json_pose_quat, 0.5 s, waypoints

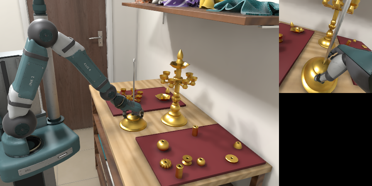R 123 509 49, -33 29 -90, 65 76 1, 47, tips 16 5 125, 16 88 126, 6 45 63. Base. Camera 901 -187 619, -67 63 -39, 68 73 3
{"arm": {"position": [0.123, 0.509, 0.049], "rotation": [0.209, -0.337, -0.914, -0.083], "gripper": 0.047, "thumb": [0.016, 0.005, 0.125], "index": [0.016, 0.088, 0.126], "middle": [0.006, 0.045, 0.063]}, "base": [0.000, 0.000, 0.000]}

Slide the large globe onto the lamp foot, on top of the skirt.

{"arm": {"position": [0.123, 0.509, 0.048], "rotation": [0.209, -0.337, -0.914, -0.082], "gripper": 0.054, "thumb": [0.015, 0.000, 0.125], "index": [0.015, 0.094, 0.126], "middle": [0.006, 0.044, 0.073]}}
